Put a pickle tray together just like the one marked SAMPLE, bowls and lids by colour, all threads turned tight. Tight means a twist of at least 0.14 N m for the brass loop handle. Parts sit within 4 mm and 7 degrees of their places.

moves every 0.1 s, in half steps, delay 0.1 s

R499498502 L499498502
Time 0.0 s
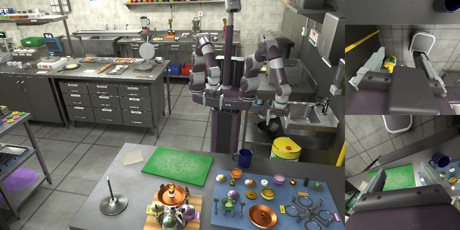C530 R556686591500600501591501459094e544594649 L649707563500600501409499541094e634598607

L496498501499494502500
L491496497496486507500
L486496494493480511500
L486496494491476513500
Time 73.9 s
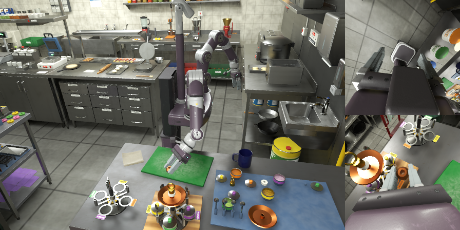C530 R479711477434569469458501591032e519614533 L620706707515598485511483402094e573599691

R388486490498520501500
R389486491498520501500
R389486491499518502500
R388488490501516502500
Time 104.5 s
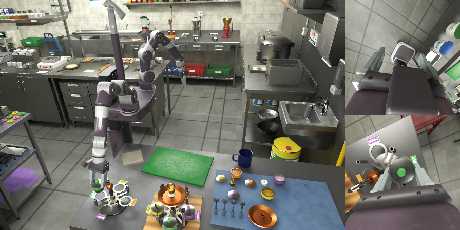C530 R393736477486594468409500541061e407630540 L515706732515598485510483402094e467599716

R500526500
R501516502
R501510502
R501508502
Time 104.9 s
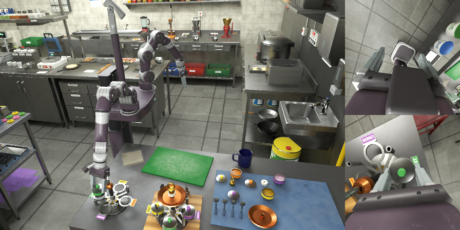C530 R392742477486593467409500541061e407633538 L515706732515598485510483402094e467599716

R501512502
R501514502
R501516502
R499514502
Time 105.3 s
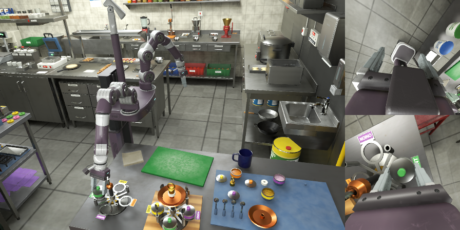C530 R393746477486593467409500541061e407636537 L515706732515598485510483402094e467599716

R499510502
R501506502
R501504502500500500511
hold
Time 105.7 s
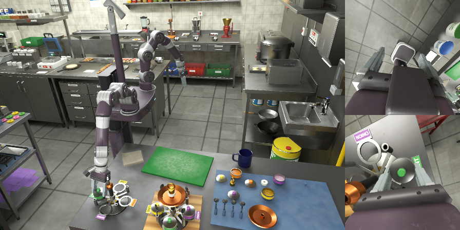C530 R392748477486593467409500541064e407638537 L515706732515598485510483402094e467599716

hold
hold
hold
hold
R501486502
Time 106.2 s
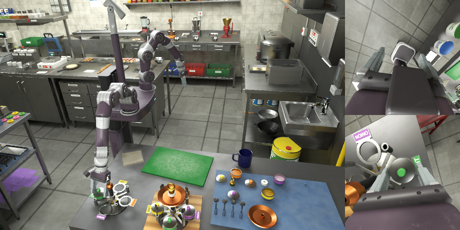C530 R392748477486593467409500541072e407638537 L515706732515598485510483402094e467599716

R502472506
R508466521
R517464537498502501500
R534464550
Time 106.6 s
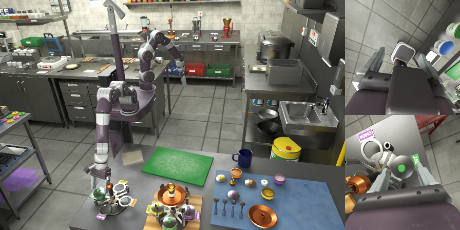C530 R394742480485593467409500541072e408632540 L515706732515598485510484402094e467599716

R553466559497504503500
R575476561497504503500
R591484559494502502500
R600494549494500502500
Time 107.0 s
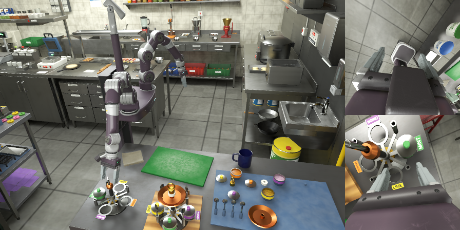C530 R409737492482591463410500543072e419627554 L515706732515598485510484402094e467599716

R606500541494500502500
R606504533495498504500
R608508526495496504500
R611510521494498502500
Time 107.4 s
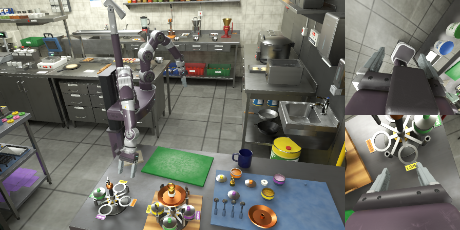C530 R432737499480589459409499542072e432630563 L515706732515598485510483402094e467599716

R611512517494498502500
R610512513494498502500
R611512507492498502500
R611512500492498500500
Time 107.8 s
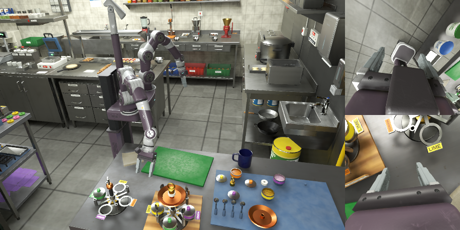C530 R456740501478586454409499542072e445636565 L515706732515598485510483402094e467599716

R610510497494498500500
R610510492494498502500
R609508488494498502500
R597506483494500502500
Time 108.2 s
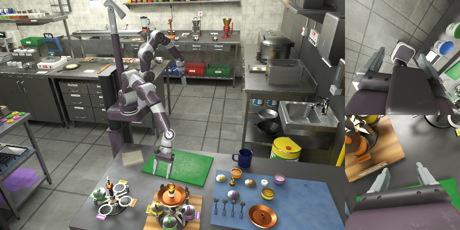C530 R479742499476583450409499541072e460644564 L515706732515598485510483402094e467599716

R582502482496500499500
R563500481
R544498485498498499500
R521498492
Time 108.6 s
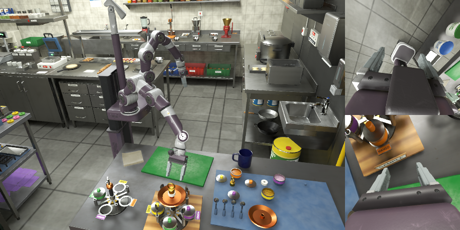C530 R494743496476582448409499541072e468651562 L515707732515598485510483402094e467599716

hold
hold
R498498501
hold
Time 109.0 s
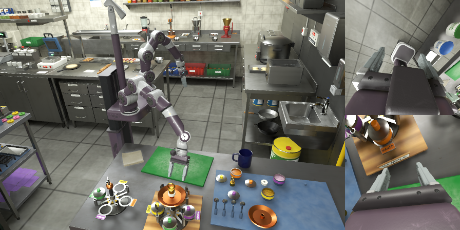C530 R494743495476582448409500541072e468651562 L515707732515598485510483402094e467599716

hold
R498498499
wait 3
B502500500
B510500500
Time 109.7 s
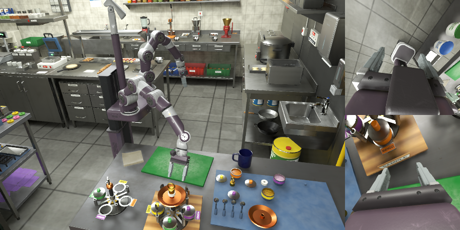C530 R494743495476582448409500541072e468652562 L515706732515598485510483402094e467599716

B520500500
B531500500
B540500500
B548500500
